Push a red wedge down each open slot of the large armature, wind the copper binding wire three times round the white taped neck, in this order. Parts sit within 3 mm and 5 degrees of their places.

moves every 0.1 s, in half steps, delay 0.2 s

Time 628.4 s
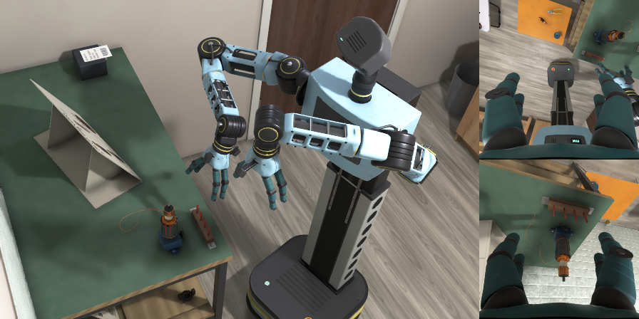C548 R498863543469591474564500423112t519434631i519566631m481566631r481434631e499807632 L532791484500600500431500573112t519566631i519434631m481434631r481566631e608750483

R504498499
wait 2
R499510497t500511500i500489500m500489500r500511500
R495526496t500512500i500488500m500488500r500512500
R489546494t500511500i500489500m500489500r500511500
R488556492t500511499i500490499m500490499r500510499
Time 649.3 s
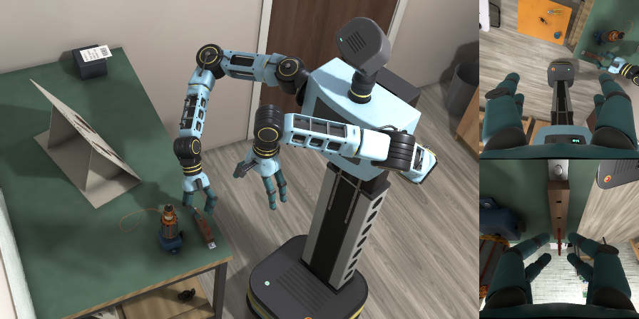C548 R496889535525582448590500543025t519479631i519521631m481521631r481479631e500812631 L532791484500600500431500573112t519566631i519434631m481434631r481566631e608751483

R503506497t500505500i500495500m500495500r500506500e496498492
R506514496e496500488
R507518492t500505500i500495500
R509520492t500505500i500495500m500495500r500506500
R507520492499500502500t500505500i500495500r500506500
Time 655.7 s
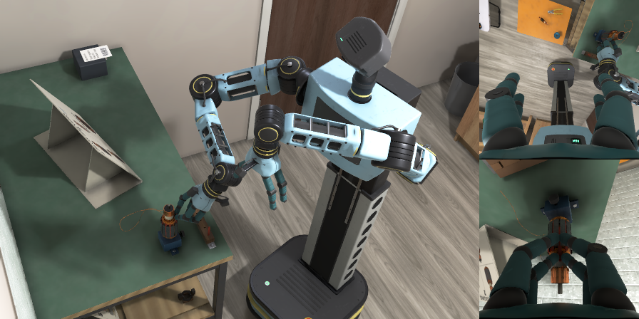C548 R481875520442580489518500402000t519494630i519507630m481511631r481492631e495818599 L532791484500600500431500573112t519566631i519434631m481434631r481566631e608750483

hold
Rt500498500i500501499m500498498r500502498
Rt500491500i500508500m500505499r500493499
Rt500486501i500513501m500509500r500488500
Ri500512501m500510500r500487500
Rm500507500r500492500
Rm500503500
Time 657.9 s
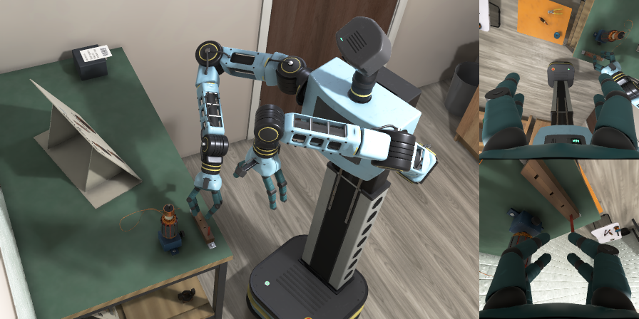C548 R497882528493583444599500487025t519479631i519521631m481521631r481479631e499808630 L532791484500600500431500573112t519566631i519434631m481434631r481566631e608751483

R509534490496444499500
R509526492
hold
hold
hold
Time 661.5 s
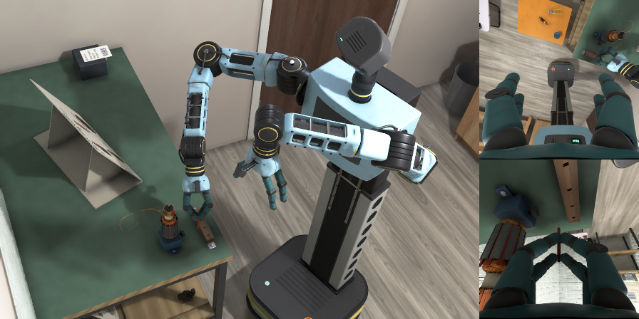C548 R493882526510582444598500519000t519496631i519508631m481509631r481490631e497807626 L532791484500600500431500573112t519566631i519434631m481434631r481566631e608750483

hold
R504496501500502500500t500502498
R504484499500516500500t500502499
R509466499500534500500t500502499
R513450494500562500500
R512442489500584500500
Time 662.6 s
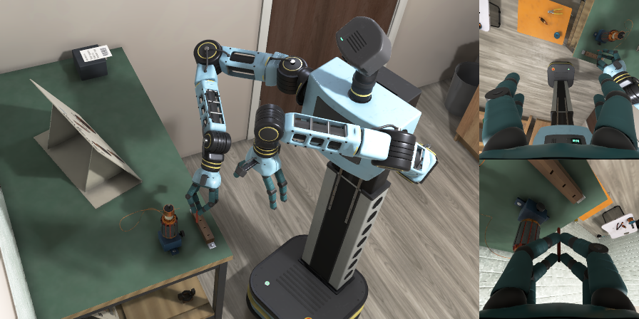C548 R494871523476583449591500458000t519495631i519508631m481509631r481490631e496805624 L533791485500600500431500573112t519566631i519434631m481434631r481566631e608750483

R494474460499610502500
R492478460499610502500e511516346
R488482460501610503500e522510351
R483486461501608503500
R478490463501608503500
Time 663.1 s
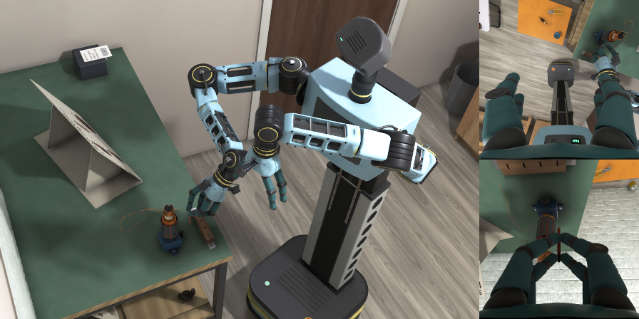C548 R491864516446582481532499405000t519495631i519508631m481509631r481490631e494809597 L532791484500600500431500573112t519566631i519434631m481434631r481566631e608750483

R473494466501608503500e553504378
R468498470502608501500e560482381
R463500479499596502500e558480399
R461502489499580502500e555488415
R468506502499552502500
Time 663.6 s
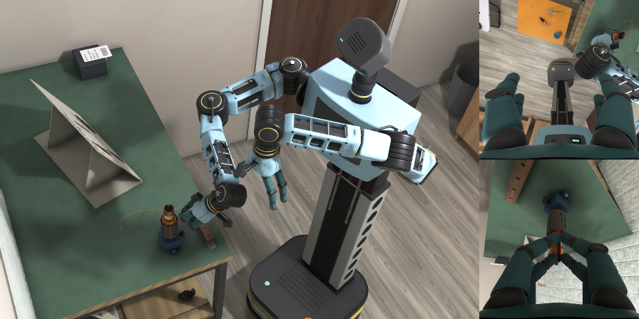C548 R485863509448581527454500411000t519495631i519508631m481509631r481490631e502810569 L532791484500600500431500573112t519566631i519434631m481434631r481566631e608750483

R475508511
R486506512498508499500
hold
hold
hold
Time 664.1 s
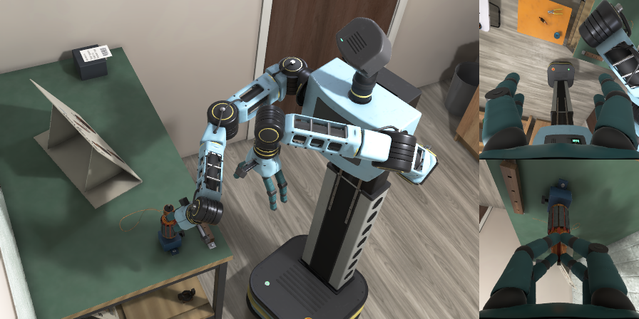C548 R478864509461580545424500435000t519495631i519508631m481509631r481490631e509808560 L533791484500600500431500573112t519566631i519434631m481434631r481566631e608750483

Rt500502499
hold
hold
hold
R501498504
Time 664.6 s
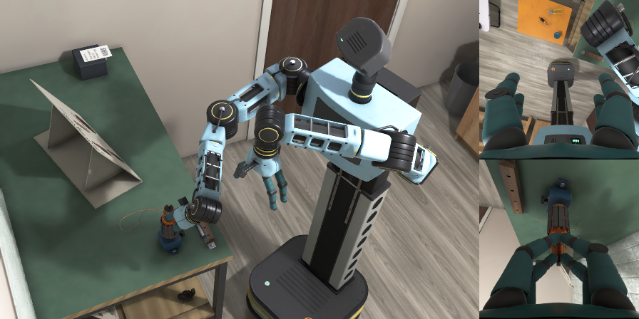C548 R478864509461581545424500435000t519495631i519508631m481509631r481490631e509808560 L533791484500600500431500573112t519566631i519434631m481434631r481566631e608750483

hold
R501498504
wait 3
R503500503
R503502503
R503504503
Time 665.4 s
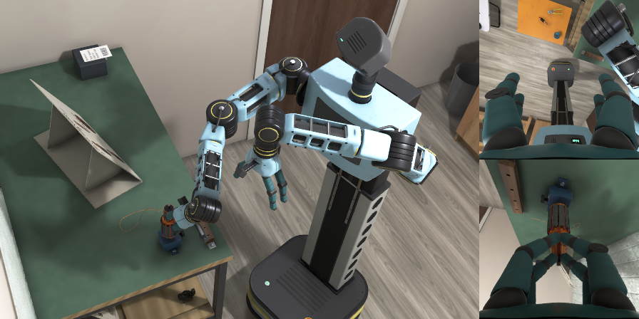C548 R478864509461581544424500435000t519495631i519508631m481509631r481490631e508808560 L533791484500600500431500573112t519566631i519434631m481434631r481566631e608750483

R501504503
R501506503
R501508503
hold
hold
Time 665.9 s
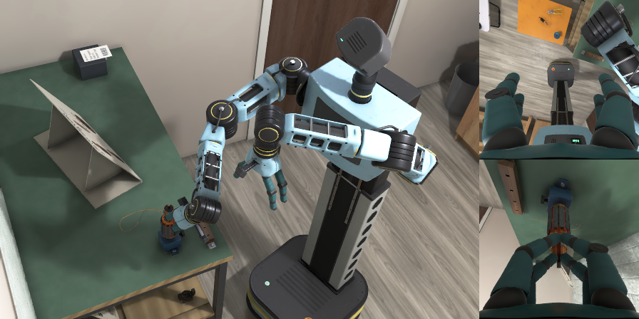C548 R478865509461581545424500435000t519495631i519508631m481509631r481490631e508809560 L533791484500600500431500573112t519566631i519434631m481434631r481566631e608750483

hold
hold
R504510501
R504522501
R503536503
R503542503
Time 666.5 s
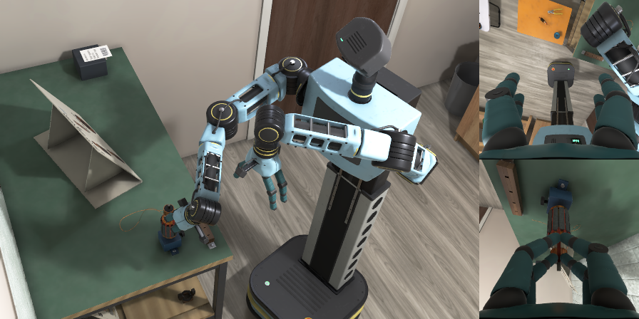C548 R478867509461581544424500435000t519495631i519508631m481509631r481490631e509809560 L533791484500600500431500573112t519566631i519434631m481434631r481566631e608750483

R501540503
R502534501
R501520503
hold
hold
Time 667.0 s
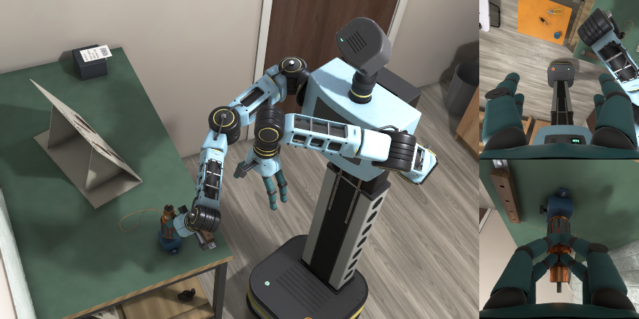C548 R478875509461581545424500435000t519495631i519508631m481509631r481490631e511813559 L533791484500600500431500573112t519566631i519434631m481434631r481566631e608750483

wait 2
R504498501r500504499
Rt500493501i500505500m500503500r500497500
Rt500478501i500519501m500517501r500483501
R504496499t500469501i500528501m500526501r500474501
R505480497t500476500i500524500m500524500r500477500
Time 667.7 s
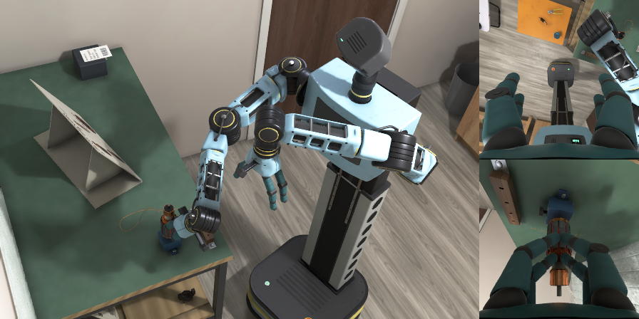C548 R478876509461581545424500435003t519491631i519511631m481511631r481489631e511814559 L533791484500600500431500573112t519566631i519434631m481434631r481566631e608750483

R505460497500496500500t500486499
R504430499497472497500t500495499
R501408504492444491500e440446569
R492402516490412484500t500501500e423436605
R482410528490392478500t500501500
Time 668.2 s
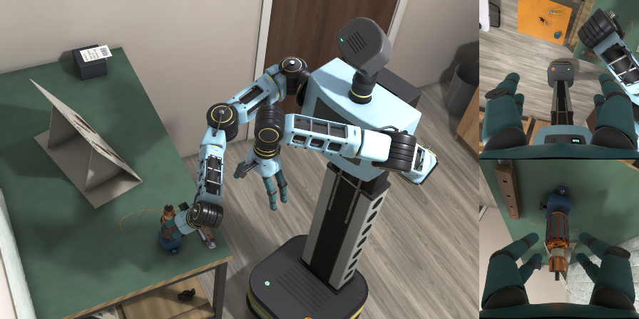C548 R478868508458581540430500428059t519462631i519537631m481537631r481464631e509811561 L533791484500600500431500573112t519566631i519434631m481434631r481566631e608750483

R473428537494378475500i500499500
R468442540496374473500
R463456543502372473500
R459468541507372473500
R457478541511372474500
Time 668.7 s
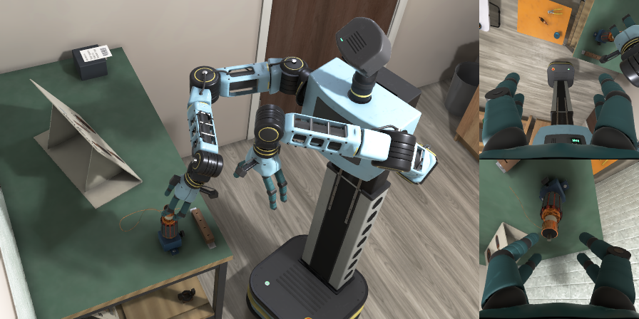C548 R473852513457590498506500400058t519463631i519537631m481537631r481463631e494801588 L532791484500600500431500573112t519566631i519434631m481434631r481566631e608750483

R457486541514372477500e498494558
R458496539516372482500e499496527
R458504537521372486500e500498500
R461514536524372491500e498500474
R466524533525370495500
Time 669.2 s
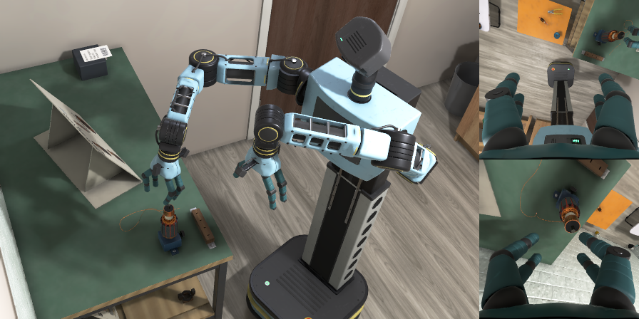C548 R464849522487597480585500447058t519463631i519537631m481537631r481463631e493799606 L532791484500600500431500573112t519566631i519434631m481434631r481566631e608750483

R469536530525372500500
R477548526525376506500
R486552518520396509500
R494548511514422509500
R498530506509454505500
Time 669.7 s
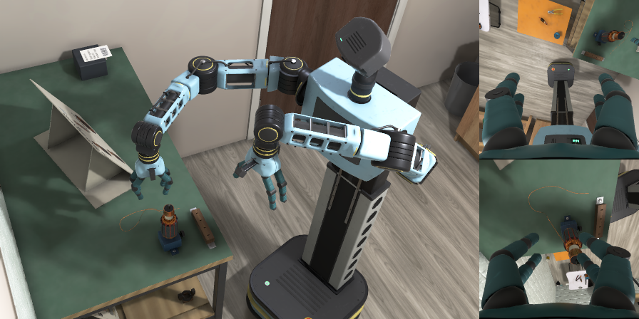C548 R457856528503600494593500537058t519463631i519537631m481537631r481463631e493801600 L532791484500600500431500573112t519566631i519434631m481434631r481566631e608750483

hold
hold
hold
hold
R504498499499500502500
R504500499t500505500i500495500m500495500r500505500
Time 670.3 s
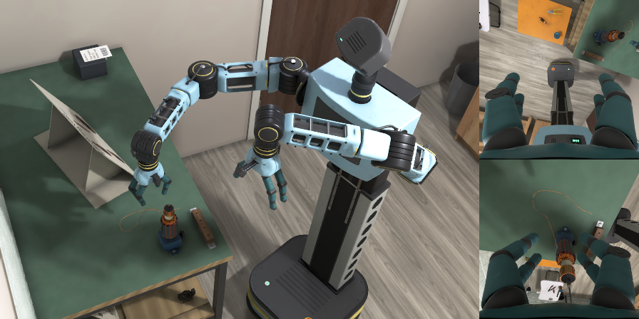C548 R456862530501600500579499561058t519463631i519537631m481537631r481463631e493803597 L532791484500600500431500573112t519566631i519434631m481434631r481566631e608750483

R505510497499498502500
R504524495500494500500t500505500i500495500m500495500r500505500
R505540485500484500500t500505500i500495500m500495500r500505500
R506554477499476502500t500505500i500495500m500495500r500505500
R507568477499478502500t500505500i500495500m500495500r500505500
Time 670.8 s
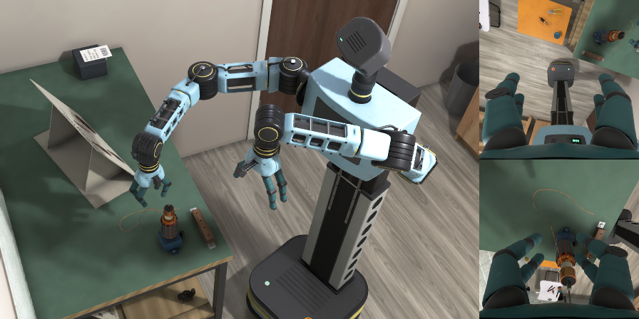C548 R456864529500600500578500563048t519468631i519532631m481533631r481468631e493803597 L532791484500600500431500573112t519566631i519434631m481434631r481566631e608750483

R505574485499486502500t500505500i500495500m500495500r500505500e507526471
R504574495t500505500i500495500m500495500r500505500
R504570499t500505500i500495500m500495500r500505500
R504556501499498502500t500505500i500495500m500495500r500505500
R504540501t500505500i500495500m500495500r500505500
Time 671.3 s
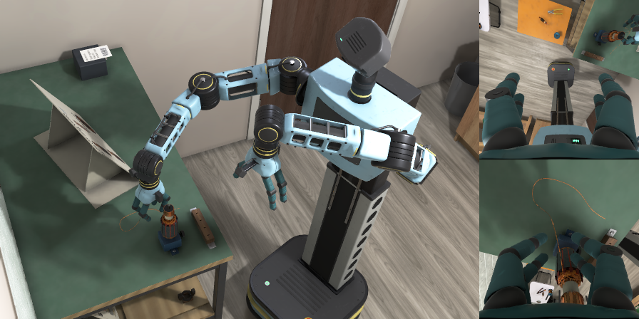C548 R457879525500600500570500571033t519476631i519525631m481526631r481475631e494809591 L532791484500600500431500573112t519566631i519434631m481434631r481566631e608750483

R503520499t500505500i500495500m500495500r500505500
Rt500505500i500495500m500495500r500505500
Rt500505500i500495500m500495500r500505500
Rt500505500i500495500m500495500r500505500
Rt500505500i500495500m500495500r500505500
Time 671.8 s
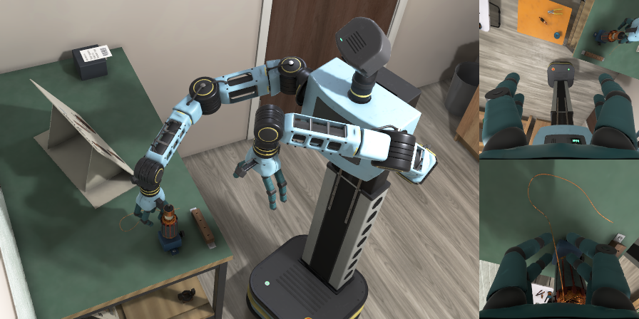C548 R456886525500600500570500572018t519484631i519518631m481518631r481482631e495812590 L532791484500600500431500573112t519566631i519434631m481434631r481566631e608750483

Rt500505500i500495500m500495500r500505500
Rt500505500i500495500m500495500r500505500
Rt500505500i500495500m500495500r500505500
R504496499t500505500i500495500m500495500r500505500
Ri500495500m500495500r500505500
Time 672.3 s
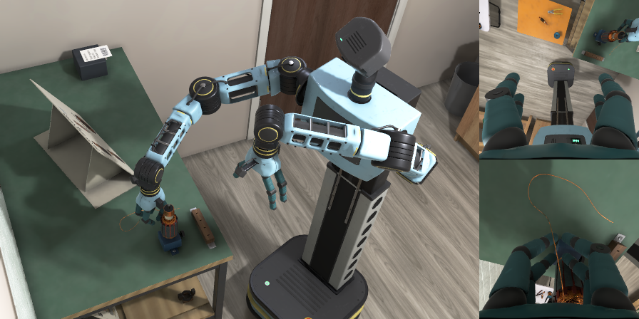C548 R456886525499600500570501572003t519492631i519511631m481511631r481489631e495812590 L532791484500600500431500573112t519566631i519434631m481434631r481566631e608750483

Rt500501500i500497500m500497500r500503500
Rt500507497i500489496m500491496r500509496
Rt500505498i500493497m500495498r500506498
Rm500495498r500505498
hold
R506498506500502500500
R513498517t500504498i500494497m500496498
R522498530499504502500t500503498r500504498
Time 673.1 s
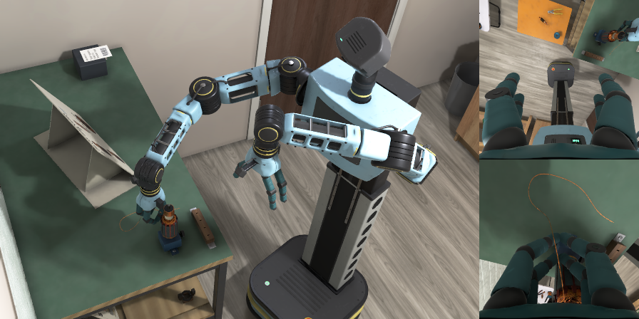C548 R457886525499600500570501572000t519495631i519507632m481506631r481494631e495812590 L532791484500600500431500573112t519566631i519434631m481434631r481566631e608750483

R529498539499508502500t500508496i500489494m500490495r500510495
R540498545499516502500t500516491i500476486m500478487r500522487
R554498547500526500500t500523486i500467477m500468478r500531478
R572496543501546498500m500469478r500531478e498492558
R592492534499572496500e500490552
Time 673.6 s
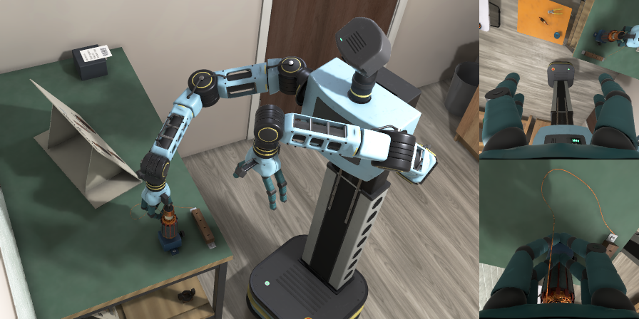C548 R461886531498600499573502568000t519496631i519507631m481506630r481495631e494812599 L532791484500600500431500573112t519566631i519434631m481434631r481566631e608750483

R606488516499600496500e501492536
R613486491499620496500
R607486464501634498500
R592490438501640498500
R573492419499642497500
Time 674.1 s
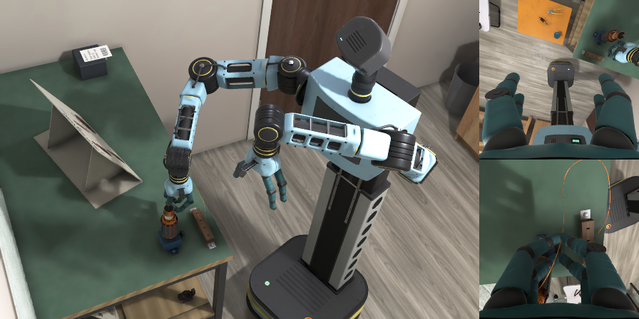C548 R479884537498600499598502519000t519497630i519506631m481505630r481495630e494810610 L532791485500600500431500573112t519566631i519434631m481434631r481566631e608750483

R552496406499642497500e507518410
R530496396498642499500e512514399
R508498393497642501500e520512395
R486496396495642503500e526512403
R465496402492642504500e531510407
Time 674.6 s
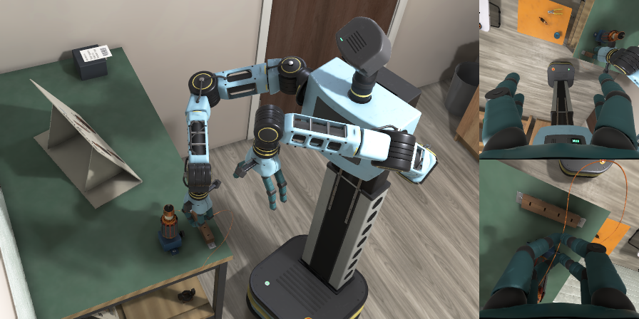C548 R493883520499600500566501425000t519497630i519506631m481505630r481495630e495813595 L532791484500600500431500573112t519566631i519434631m481434631r481566631e608750483

R446498415487642506500e531508420
R429498428485640508500e531506430
R414496447482640509500e529504444
R403496468480640508500e523500455
R399496492477640505500e513500475
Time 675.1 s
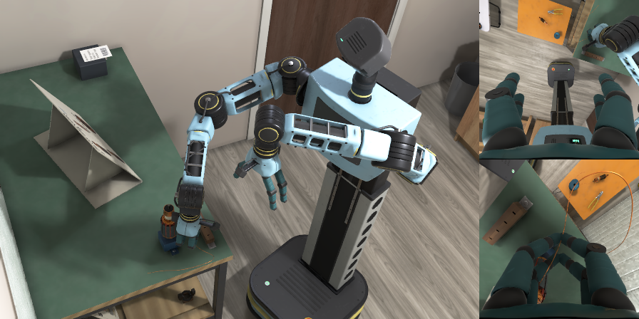C548 R485883499496600498467497406000t519497630i519506631m481505630r481495630e501815575 L532791484500600500431500573112t519566631i519434631m481434631r481566631e608750483

R398498515475640505500e502502494
R404498536477640501500e495502515
R412498555478640497500e486502531
R426498571479640493500
R442498582480640489500
